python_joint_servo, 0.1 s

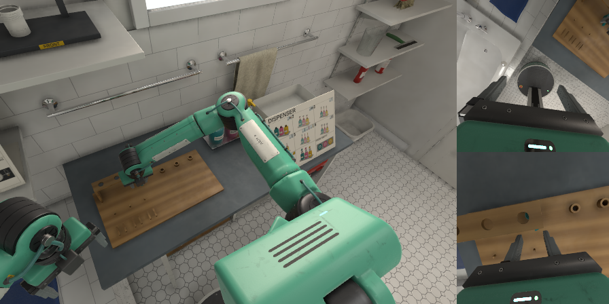R joints 95 32 -116 89 -100 65 -94, 680 -197 72, 22 -10 -97, -41 -91 0, 44. L joints 111 38 -85 117 -67 99 -99, 454 122 371, 0 0 -100, 0 -100 0, 110. Torso joints 599. Base. Camera 149 98 957, 29 -56 -78, -84 -54 8
right.servo_j([1.653, 0.553, -2.017, 1.549, -1.753, 1.139, -1.648])
right.gripper.move(0.044)
left.servo_j([1.938, 0.662, -1.476, 2.036, -1.166, 1.720, -1.723])
left.gripper.move(0.110)
torso.move(0.599)
base.move(0.000, 0.000, 0.000)

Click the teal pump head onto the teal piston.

right.servo_j([1.630, 0.547, -2.026, 1.533, -1.777, 1.116, -1.651])
left.servo_j([1.938, 0.661, -1.476, 2.035, -1.166, 1.720, -1.724])
